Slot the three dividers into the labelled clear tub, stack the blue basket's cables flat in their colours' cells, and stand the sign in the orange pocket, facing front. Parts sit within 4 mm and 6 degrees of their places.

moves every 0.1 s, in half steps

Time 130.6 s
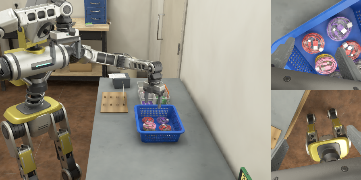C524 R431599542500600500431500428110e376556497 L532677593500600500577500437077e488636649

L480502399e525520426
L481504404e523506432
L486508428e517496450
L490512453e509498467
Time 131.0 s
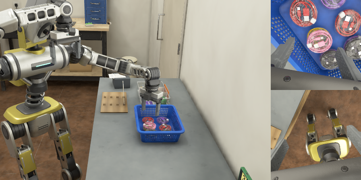C524 R431599542500600500431500428110e376556497 L528678574500600501577500436077e492639635

L495508476
hold
hold
hold
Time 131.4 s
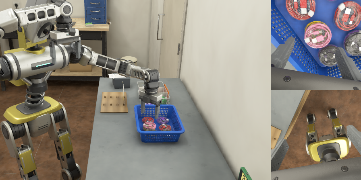C524 R431599542500600500431500428110e376556497 L527679571500600500577500437077e493639632

hold
L501524498
L504548495
L504560495500498500500
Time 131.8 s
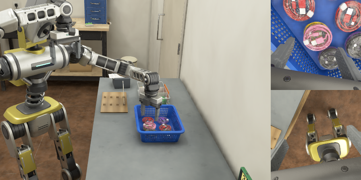C524 R431599542500600500431500428110e376556497 L527684570500600500577500436077e492641632

L505558496500498500500
L501552498
L500542500
L502522501
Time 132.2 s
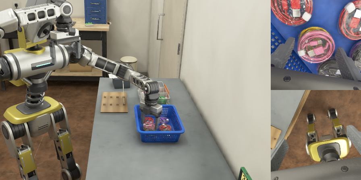C524 R431599542500600500431500428110e376556497 L528696570500600500578500437077e491644631

L500508500
hold
L500500500500500500475
L500498500
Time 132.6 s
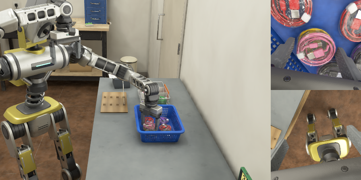C524 R431599542500600500431500428110e376556497 L528697570500600500578500437069e491644631

hold
hold
hold
hold
L500472500
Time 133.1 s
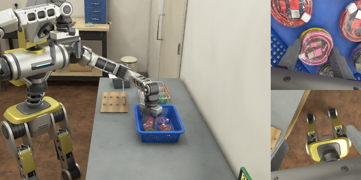C524 R431599542500600500431500428110e376556497 L528696570500600500578500437052e491644631

L500442500
L501418506
L500412517
L499436549
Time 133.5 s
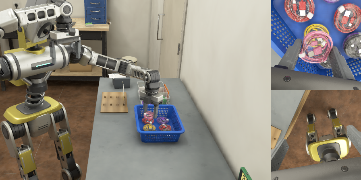C524 R431599542500600500431500428110e376556497 L528679572500600500578499437052e493639633

L496468579
L498490598
L497498605
L496500606
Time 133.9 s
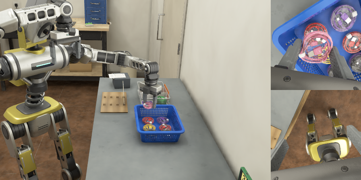C524 R432599542500600500431500427110e376556497 L528677591500600500578500437052e488631651

L496500606
L497502605
L497502605
L496500606
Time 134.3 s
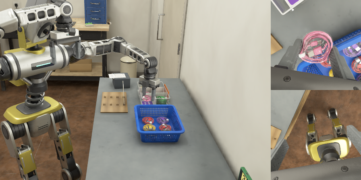C524 R432599542500600500431500428110e376556497 L527677617500600500578500437052e479614668

L498500608
L498500608
L498500608
L496500606
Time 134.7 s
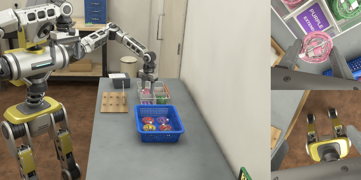C524 R431599542500600500431500428110e376556497 L527677641500600500578500437052e470595674

L497502605
L497502605
L498502600
L498512573
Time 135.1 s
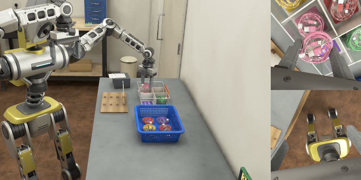C524 R431599542500600500431500427110e376556497 L526678663500600500578500437052e464589676

L498520543
L499516519
hold
hold
hold
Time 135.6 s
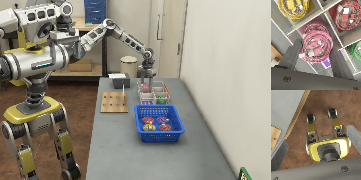C524 R431599542500600500431500428110e376556497 L526680666500600500578500437052e464590676

L500528500
L501552498
L501556498
L500542500502500501513
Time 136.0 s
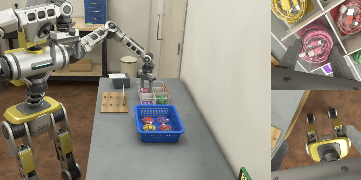C524 R432599542500600500431500428110e376556497 L526689666500600500578500437052e467594676

L497522500
hold
L500500500
hold
hold
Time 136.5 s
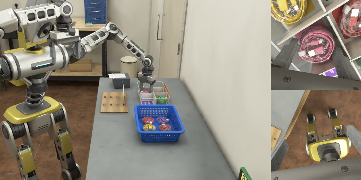C524 R431599542500600500431500428110e376556497 L526692666499600501578501437065e468595675

hold
L500464500
L501430498
L504424478
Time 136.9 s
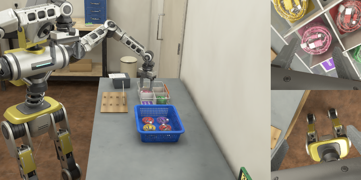C524 R431599542500600500431500428110e376556497 L526682665500600501578501437065e465592676

L510442453500500500512
L517468426
L520492405
L522502397
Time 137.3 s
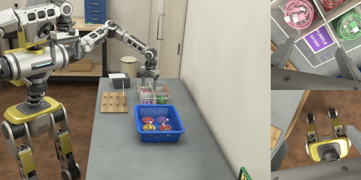C524 R431599542500600500431500428110e376556497 L530676648500600501578501437077e468592674

L523502395e539562487
L523502395498500499500
L523502395
L522502397
